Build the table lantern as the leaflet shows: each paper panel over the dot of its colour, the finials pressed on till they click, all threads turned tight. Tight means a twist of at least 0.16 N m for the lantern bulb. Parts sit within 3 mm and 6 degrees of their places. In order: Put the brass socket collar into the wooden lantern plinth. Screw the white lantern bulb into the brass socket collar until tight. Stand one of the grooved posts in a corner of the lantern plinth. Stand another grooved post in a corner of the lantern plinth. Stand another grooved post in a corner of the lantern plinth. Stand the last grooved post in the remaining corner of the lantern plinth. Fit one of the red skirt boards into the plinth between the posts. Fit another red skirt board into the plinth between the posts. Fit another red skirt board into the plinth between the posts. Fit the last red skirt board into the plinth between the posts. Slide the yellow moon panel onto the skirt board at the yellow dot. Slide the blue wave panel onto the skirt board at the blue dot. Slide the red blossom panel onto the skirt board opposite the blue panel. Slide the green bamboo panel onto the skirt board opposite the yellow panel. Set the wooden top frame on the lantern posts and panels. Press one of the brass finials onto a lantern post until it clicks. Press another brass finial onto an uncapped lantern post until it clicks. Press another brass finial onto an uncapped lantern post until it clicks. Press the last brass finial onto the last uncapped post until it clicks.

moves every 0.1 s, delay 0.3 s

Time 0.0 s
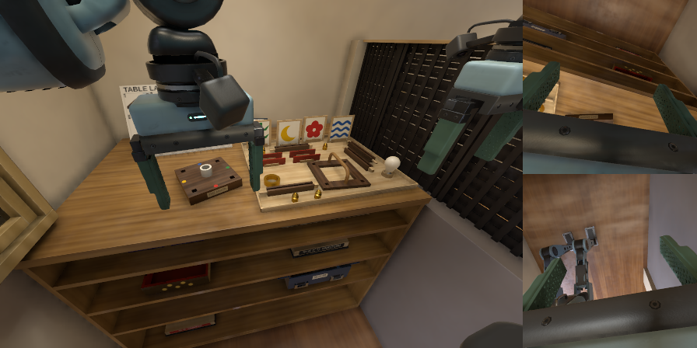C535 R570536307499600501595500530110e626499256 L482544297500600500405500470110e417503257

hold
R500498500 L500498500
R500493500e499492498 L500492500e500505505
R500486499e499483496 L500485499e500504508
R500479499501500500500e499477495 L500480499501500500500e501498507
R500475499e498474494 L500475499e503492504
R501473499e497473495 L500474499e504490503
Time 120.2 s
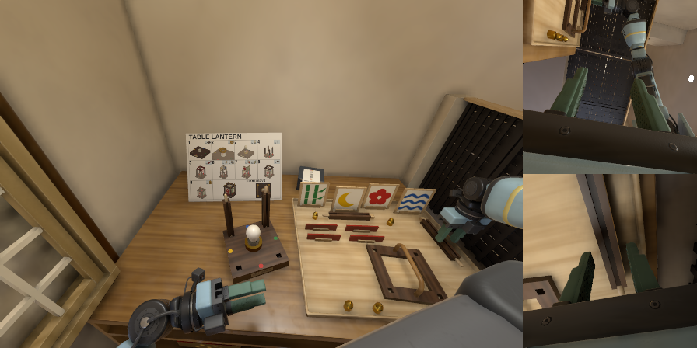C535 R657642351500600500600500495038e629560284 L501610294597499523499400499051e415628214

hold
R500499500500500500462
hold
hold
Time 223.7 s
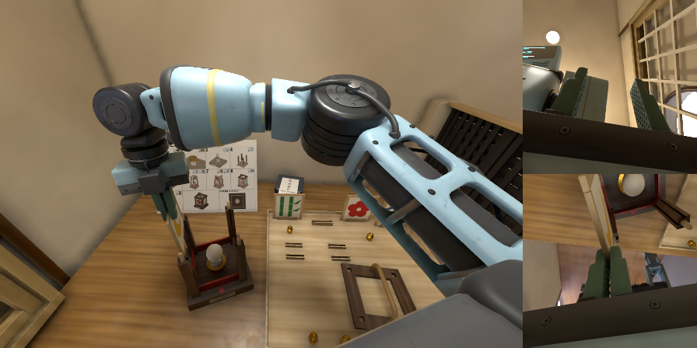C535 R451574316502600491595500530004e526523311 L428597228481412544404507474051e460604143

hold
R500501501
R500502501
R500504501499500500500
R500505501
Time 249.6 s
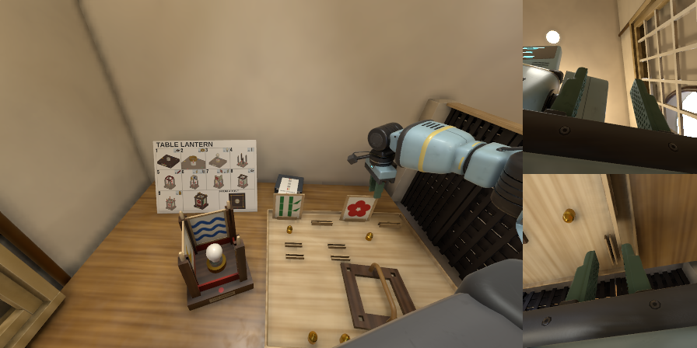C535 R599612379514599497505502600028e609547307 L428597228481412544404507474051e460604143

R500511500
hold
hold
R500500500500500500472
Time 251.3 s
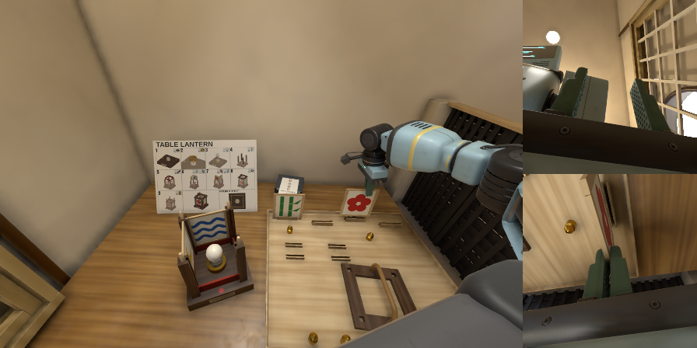C535 R593612378514599496504504600004e607546308 L428597228481412544404507474051e460604143

R456479477500497501500e497491501
R456478477500497501500e494490503
R456480476500496500500e491490505
R456478477500496500500e488489506
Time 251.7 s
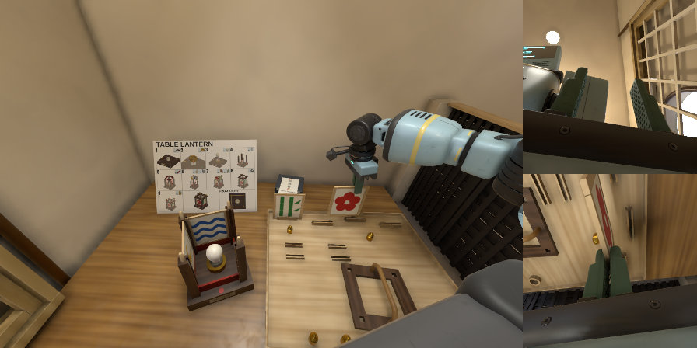C535 R575602369514599497497503600004e609541307 L428597228481412544404507474051e460604143

R456478477500496500500e485488508
R456479477500497501500e482488509
R457479477500497501500e480488509
R457478478500496501500e478486509
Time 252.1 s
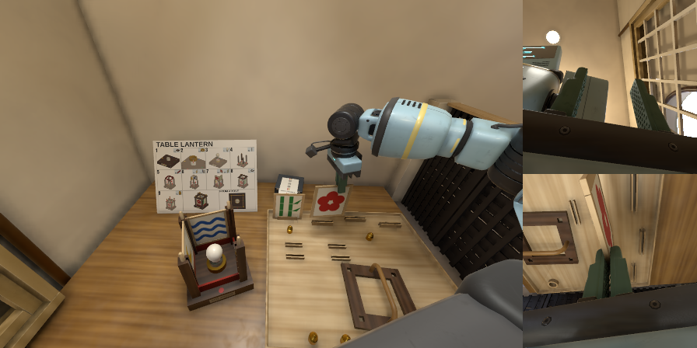C535 R556592359514599499492502600004e605536309 L428597228481412544404507474051e460604143

R457480477500496500500
R457479477500496500500
R456477477500497501500
R456479477500497500500e467484507
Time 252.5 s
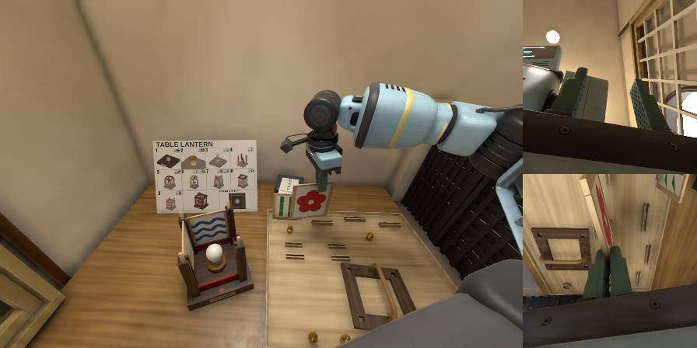C535 R537583349513599500487502599004e597531312 L428597228481412544404507474051e460604143

R456479477500496500500e465482505
R456479477501496501500e465483503
R456481476501496501500e463486502
R456482476500496500500e461487501
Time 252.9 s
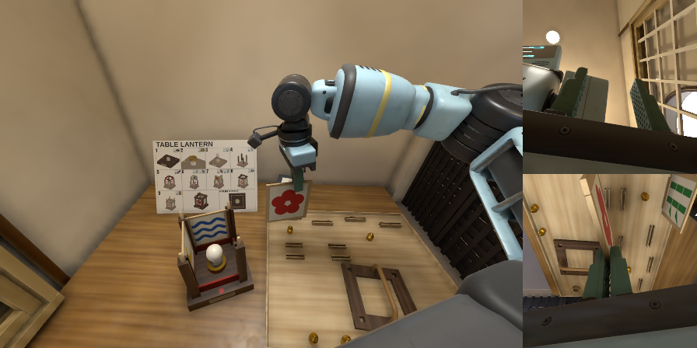C535 R518574338514599501482502598004e584524316 L428597228481412544404507474051e460604142

R455486476500496500500e458488499
R454492476500497500500e458491498
R456495477501496501500e459492496
R460501479500496501500e463497496
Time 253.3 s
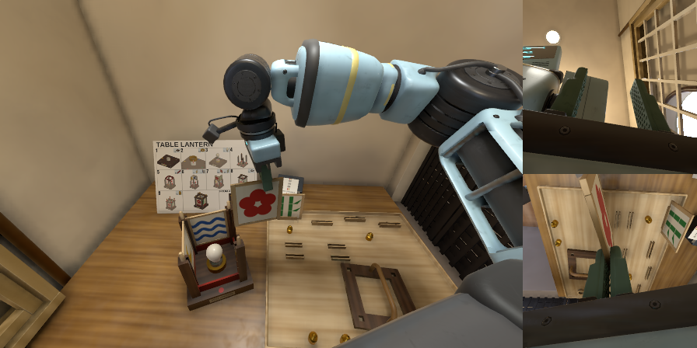C535 R499565328513599503476501597004e567518317 L428597228481412544404507474051e460604143

R469503484501497501500
R480506489
R491506495
R497502499
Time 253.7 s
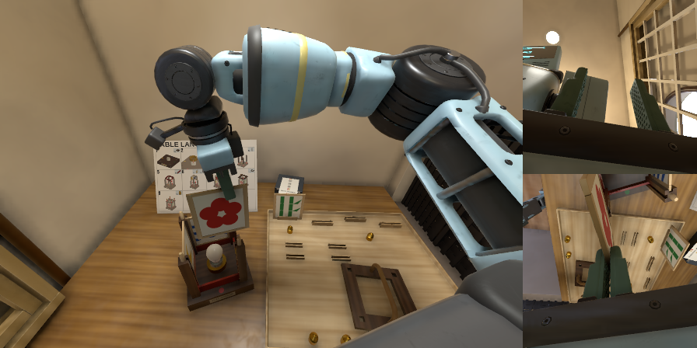C535 R481563318513599504470500595004e550515315 L428597228481412544404507474051e461604143

R500500500
hold
R500501499
R501505499499499503500
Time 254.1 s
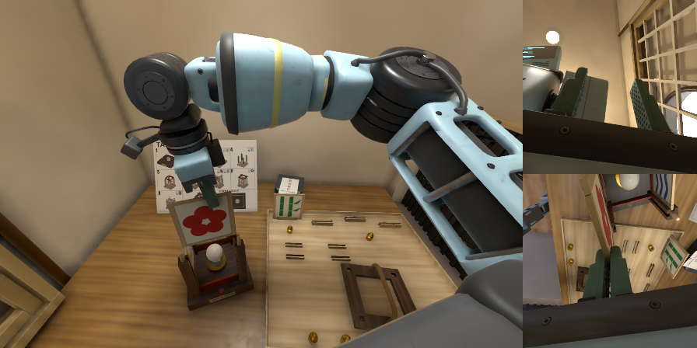C535 R475565316513599505469499595004e544515315 L428597228481412544404507474051e460604143

R502510499498499505500
R503512499
R501513499499500501500
R500513500
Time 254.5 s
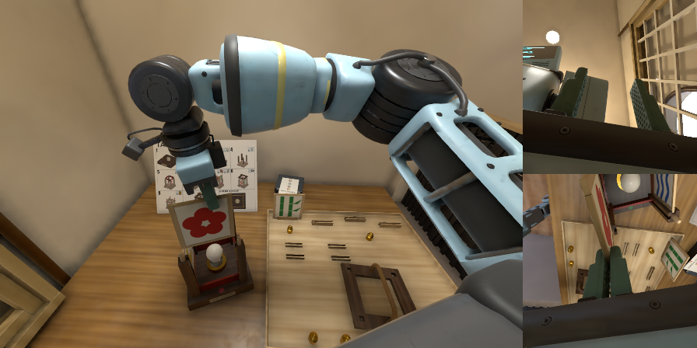C535 R475566315510599504469499595004e546516315 L428597228481412544404507474051e461604143

R500512500
hold
R501502500
R500500500
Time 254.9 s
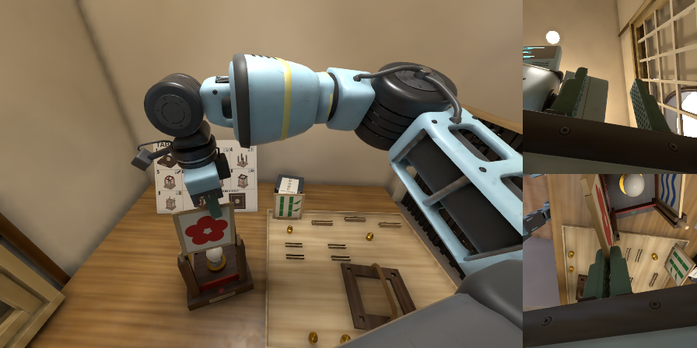C535 R476572315508600503468500595004e548519317 L428597228481412544404507474051e460604143

hold
hold
R500502501500500501500
R500504501
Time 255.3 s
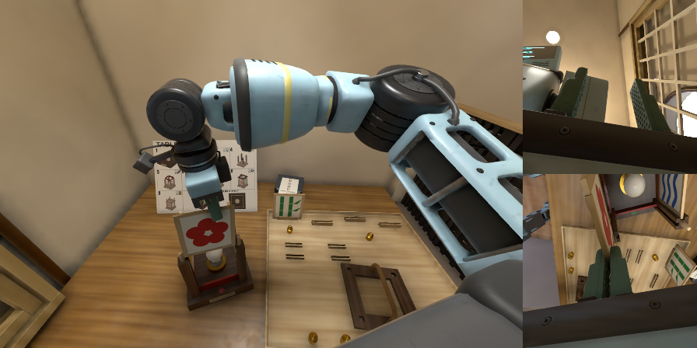C535 R476573315508600503469500595004e548520317 L428597228481412544404507474051e460604143

R501505501
R501504500
R501504500
R500504500
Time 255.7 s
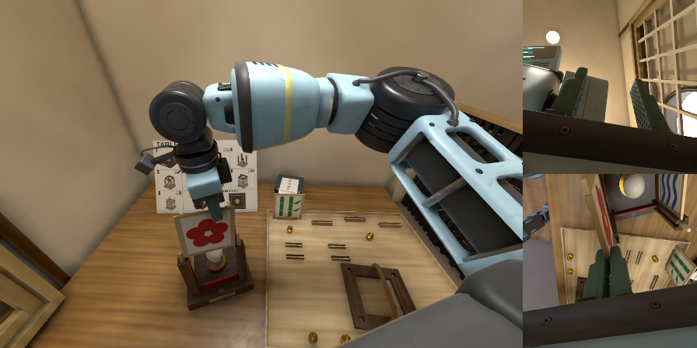C535 R476574315507600503469500595004e548521318 L428597228481412544404507474051e460604143

R500505500
R500504500
hold
hold
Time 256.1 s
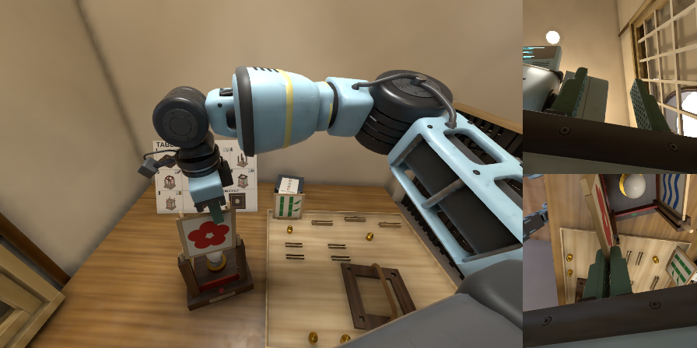C535 R476576315507600503469500595004e548522318 L428597228481412544404507474051e460604143

R500500500
hold
R500501500
R497507499501500497500e492498498
R495514498502500495500
R495522498
R498529499501500499500
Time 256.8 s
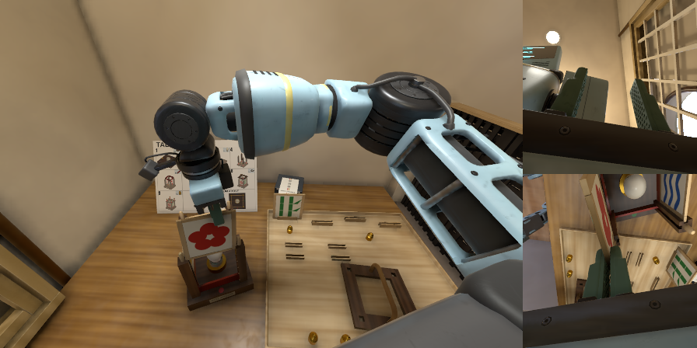C535 R476577315508600503469500595004e548522318 L428597228481412544404507474051e460604143

R500535500
R500537500
R500536500e497516503
R500531500e497512502
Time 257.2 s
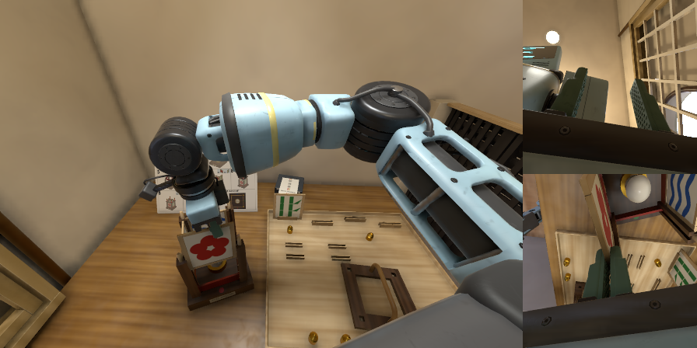C535 R475588315512599505469499595004e544525318 L428597228481412544404507474051e460604143

R500522500
R500515500
R500510500
R500509499
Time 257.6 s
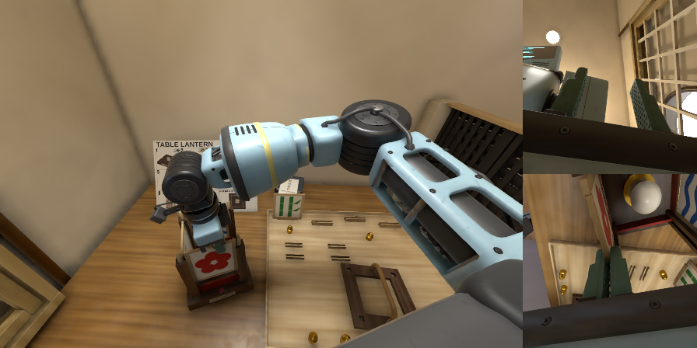C535 R475602315512599505469500595004e543532320 L428597228481412544404507474051e460604143

R500506500
hold
R500500500
hold
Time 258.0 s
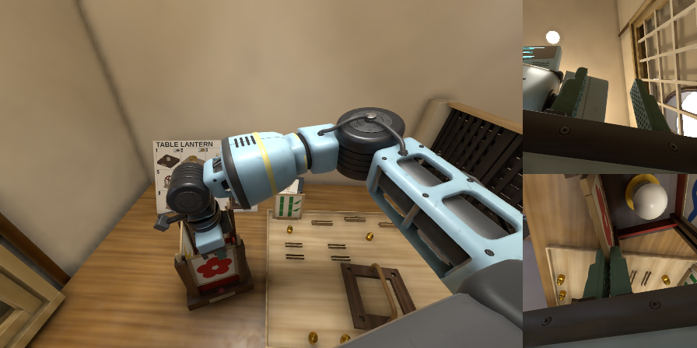C535 R475607315512599505469499595004e542535320 L428597228481412544404507474051e460604143

R500500500500500500512
hold
hold
hold
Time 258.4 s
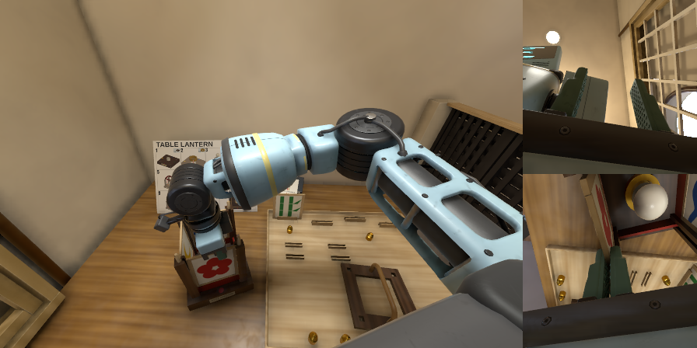C535 R474607315512599505469499595004e542536320 L428597228481412544404507474051e460604143

hold
hold
hold
R500492500
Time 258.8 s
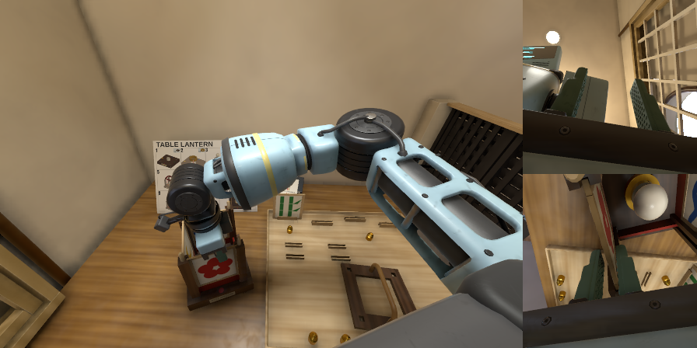C535 R475607315512599505469499595016e542536320 L428597228481412544404507474051e460604143

R500482501500500500503
R503471504
R507465508500501500504
R515465517500503500500
R524472527499505499503e524485500
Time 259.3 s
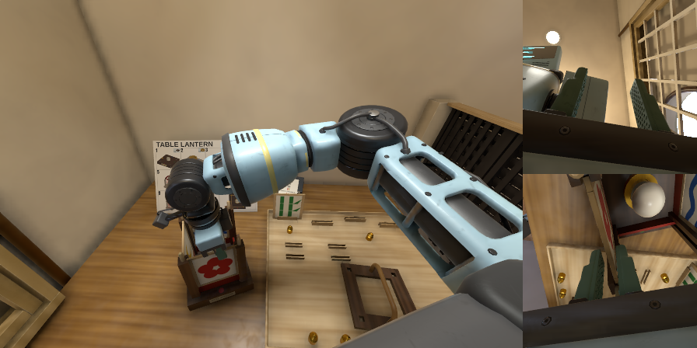C535 R475603315512599505469499595018e543534320 L428597228481412544404507474051e460604143

R530488533499505499500e528493501
R532502536500506499505
R532512537500506499500
R532516537500506500500
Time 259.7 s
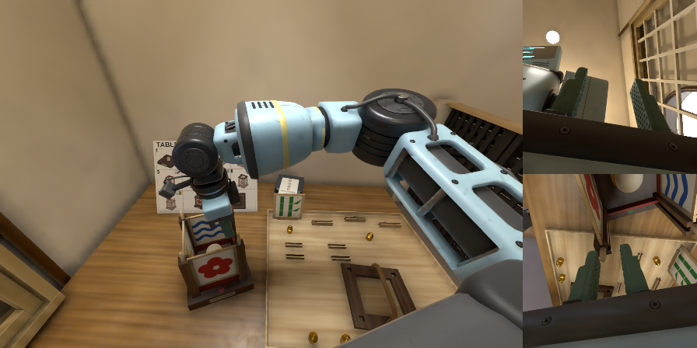C535 R481589322512599504473500596025e550527320 L428597228481412544404507474051e460604143

R532516536500506500500
R532515536500506499500e520508501
R532515536501506499500e517507500
R532515536501506500500e516509500
